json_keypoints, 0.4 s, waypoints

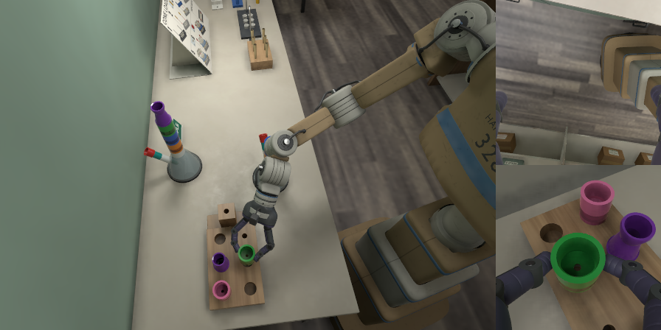R 560 -141 93, 54 54 -64, 71 -71 0, 39, tips 0 -29 146, 0 27 146. L 336 465 528, 0 0 -100, 0 -100 0, 126, tips 0 75 146, 0 -74 147. Base. Camera 594 71 888, -14 -51 -85, -94 34 -5
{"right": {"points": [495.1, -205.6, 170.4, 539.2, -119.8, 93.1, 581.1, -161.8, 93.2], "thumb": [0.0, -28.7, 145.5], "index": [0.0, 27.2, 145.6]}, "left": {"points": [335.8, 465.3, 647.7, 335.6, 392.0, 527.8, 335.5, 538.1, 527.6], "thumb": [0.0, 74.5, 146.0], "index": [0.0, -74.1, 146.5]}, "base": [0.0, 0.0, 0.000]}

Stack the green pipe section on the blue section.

{"right": {"points": [458.4, -259.1, 249.8, 507.7, -178.3, 172.6, 539.2, -209.8, 172.7], "thumb": [0.0, -8.0, 138.6], "index": [0.0, -0.6, 135.8]}, "left": {"points": [335.5, 464.8, 647.9, 335.3, 391.7, 527.9, 335.2, 537.8, 527.9]}}
